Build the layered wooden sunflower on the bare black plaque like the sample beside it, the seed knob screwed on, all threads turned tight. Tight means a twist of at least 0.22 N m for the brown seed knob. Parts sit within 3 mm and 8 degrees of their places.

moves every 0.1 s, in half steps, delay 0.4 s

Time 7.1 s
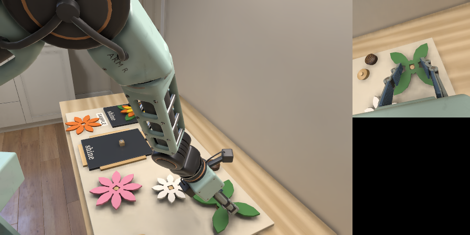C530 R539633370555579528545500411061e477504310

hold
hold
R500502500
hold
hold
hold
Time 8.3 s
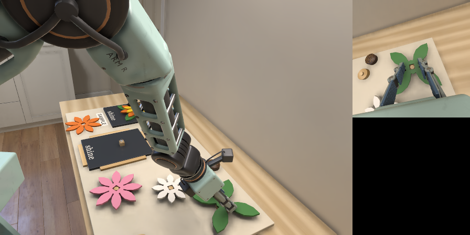C530 R538632370555579528545500411045e476503310

R416492565
R417496563
R415494563
R416494565502498500500
R416496565
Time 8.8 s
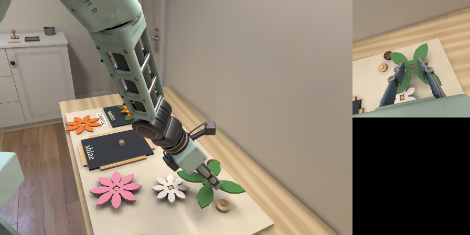C530 R526620379555579528545500411045e467491318

R417496563
R415494563
R417494563
R417496563
R414496565
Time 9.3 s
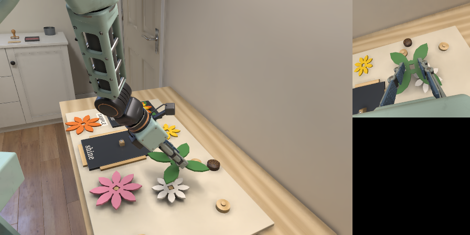C530 R503619396555579528546500411045e462489331

R417494563
R417494563
R419498562
R422502558502500500500e483524556
R434514548
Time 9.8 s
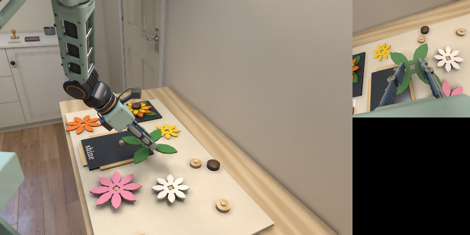C530 R480617413555579528546500411045e456489347

R450526539
R471532523
R491526506
R500516498
hold
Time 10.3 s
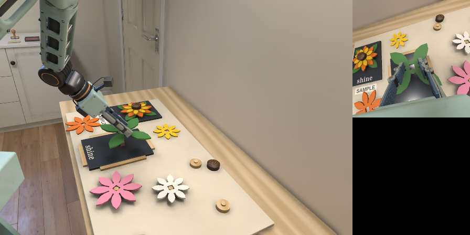C530 R458618428555579528545501411045e450495363

R500500500
hold
hold
hold
R500502500
